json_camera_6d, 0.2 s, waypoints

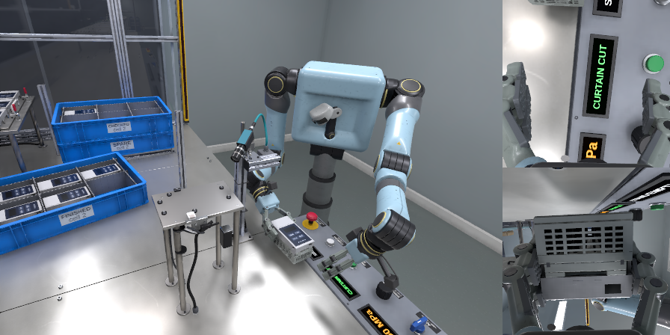R 110 213 939, 45 73 -51, 86 -21 46, 72. L 244 268 804, -28 58 76, 86 -20 47, 104. Camera 1486, 5 -88 -47
{"right": {"position": [0.110, 0.213, 0.939], "rotation": [-0.232, 0.647, 0.726, 0.863, -0.208, 0.461], "gripper": 0.072}, "left": {"position": [0.244, 0.268, 0.804], "rotation": [-0.426, -0.788, 0.444, 0.859, -0.199, 0.472], "gripper": 0.104}}

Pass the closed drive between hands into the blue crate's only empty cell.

{"right": {"position": [0.121, 0.234, 0.923], "rotation": [-0.230, 0.653, 0.722, 0.864, -0.205, 0.460], "gripper": 0.062}, "left": {"position": [0.244, 0.268, 0.804], "rotation": [-0.426, -0.788, 0.444, 0.859, -0.199, 0.472], "gripper": 0.104}}
